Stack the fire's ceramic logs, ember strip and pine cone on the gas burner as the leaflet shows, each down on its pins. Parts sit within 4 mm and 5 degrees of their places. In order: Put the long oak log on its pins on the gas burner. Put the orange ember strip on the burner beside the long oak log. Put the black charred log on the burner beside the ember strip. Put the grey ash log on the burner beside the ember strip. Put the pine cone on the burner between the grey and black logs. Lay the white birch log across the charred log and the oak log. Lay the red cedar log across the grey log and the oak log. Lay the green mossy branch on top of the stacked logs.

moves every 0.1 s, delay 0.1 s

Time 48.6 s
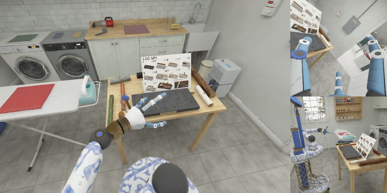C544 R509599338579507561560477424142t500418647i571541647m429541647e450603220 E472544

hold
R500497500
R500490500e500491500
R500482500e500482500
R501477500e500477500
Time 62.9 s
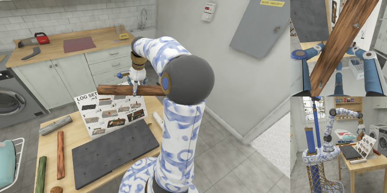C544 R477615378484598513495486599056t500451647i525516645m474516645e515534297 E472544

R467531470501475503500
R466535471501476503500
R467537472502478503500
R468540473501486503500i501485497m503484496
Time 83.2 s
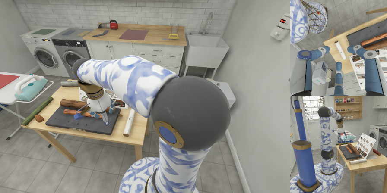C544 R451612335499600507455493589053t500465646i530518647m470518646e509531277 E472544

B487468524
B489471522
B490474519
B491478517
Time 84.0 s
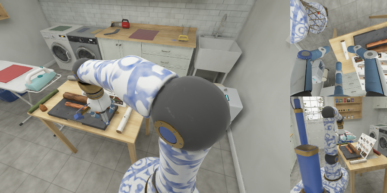C544 R451612335499600507455493589053t500465646i530518647m470518646e509531277 E472544

B498495503
B499498502
B501496503
B504491505
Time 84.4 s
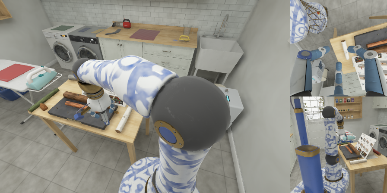C543 R451612335499600507455493589053t500465646i530518647m470518646e510531277 E472544

B507485508
B509480512
B511475516
B513471519
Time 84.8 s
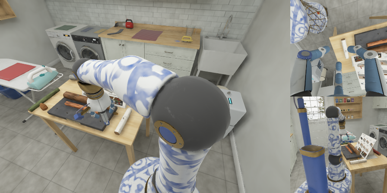C544 R451612335499600507455493589053t500465646i530518647m470518646e510531277 E472544

B515466521
B517461523
B519457526
B522453529
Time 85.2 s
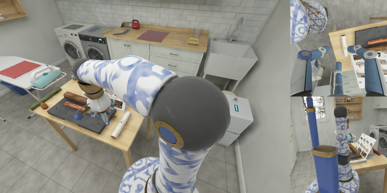C544 R451612335499600507455493589053t500465646i530518647m470518646e508531275 E472544

B523449531
B525446533
B526443535
B528441537
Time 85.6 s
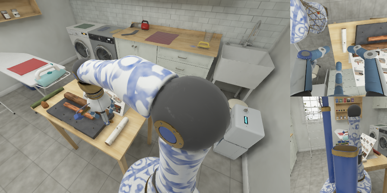C544 R451612335499600507455493589053t500465646i530518647m470518646e509531277 E472544

B528439538
B529437539
B530435540
B531435541
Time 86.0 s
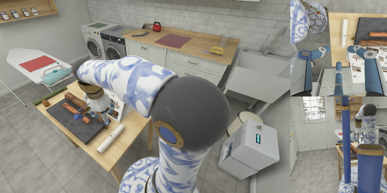C544 R451612335499600507455493589053t500465646i530518647m470518646e507531274 E472544

B531434541
B531434541
B531434541
B530435540
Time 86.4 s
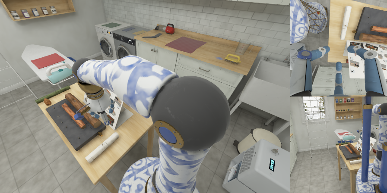C544 R451612335499600507455493589053t500465646i530518647m470518646e509531276 E472544

B529436539
B529438538
B528440538
B527442536
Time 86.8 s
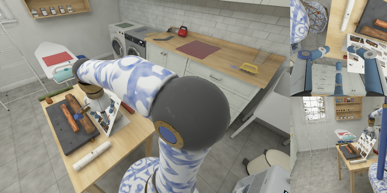C544 R451612335499600507455493589053t500465646i530518647m470518646e509531276 E472544

B526444534
B524448532
B522451530
B520455528
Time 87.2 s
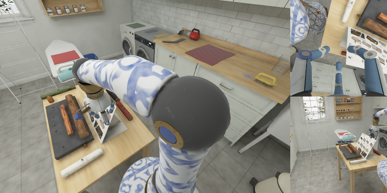C544 R451612335499600507455493589053t500465646i530518647m470518646e509531276 E472544

B518460525
B516464522
B514468520
B512473517
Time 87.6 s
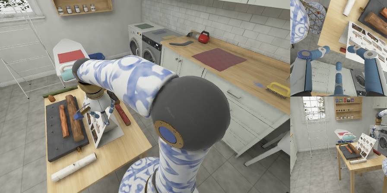C544 R451612335499600507455493589053t500465646i530518647m470518646e509531276 E472544

B510478514
B508483510
B505488507
B503493504
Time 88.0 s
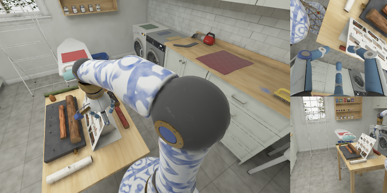C544 R451612335499600507455493589053t500465646i530518647m470518646e509531276 E472544

hold
hold
hold
hold
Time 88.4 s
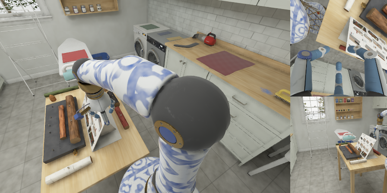C544 R451612335499600507455493589053t500465646i530518647m470518646e509531276 E472544

hold
hold
R499498508500502500500t500495500i505503500m495502500
R497497518501505501500t500489500i510505500m490505500
R495496531502508502500t500488500i511506500m489506500
